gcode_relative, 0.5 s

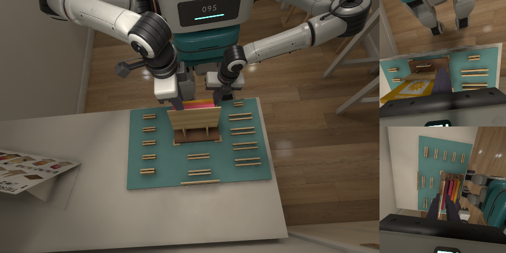R 457 -136 339, 0 8 -100, -100 6 0, 19. L 347 -6 107, -1 -20 -98, 6 98 -21, 0. Base. Camera 761 -97 888, -38 -3 -93, 12 99 -8

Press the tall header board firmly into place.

T1 G91 G1 X0.9 Y16.4 Z-25.2 A-3.4 B0.1 C-0.1 S18.6
